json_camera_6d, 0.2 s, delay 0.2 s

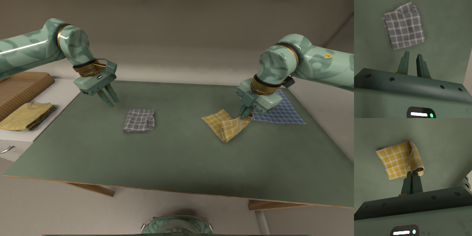R 244 -11 439, -2 62 78, 46 70 -54, 2. L -251 -64 461, 15 66 73, -42 71 -56, 19. Base. Head 0 50. Camera 1253, 0 -64 -77
{"right": {"position": [0.244, -0.011, 0.439], "rotation": [0.886, -0.353, 0.299, 0.463, 0.701, -0.543], "gripper": 0.002}, "left": {"position": [-0.251, -0.064, 0.461], "rotation": [0.893, 0.226, -0.389, -0.424, 0.712, -0.559], "gripper": 0.019}, "base": [0.000, 0.000, 0.000], "head": [0.000, 0.874]}

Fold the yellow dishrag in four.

{"right": {"position": [0.259, -0.005, 0.433], "rotation": [0.899, -0.331, 0.285, 0.437, 0.709, -0.553], "gripper": 0.000}, "left": {"position": [-0.251, -0.064, 0.461], "rotation": [0.893, 0.227, -0.389, -0.425, 0.712, -0.560], "gripper": 0.019}, "base": [0.000, 0.000, 0.033], "head": [0.001, 0.874]}
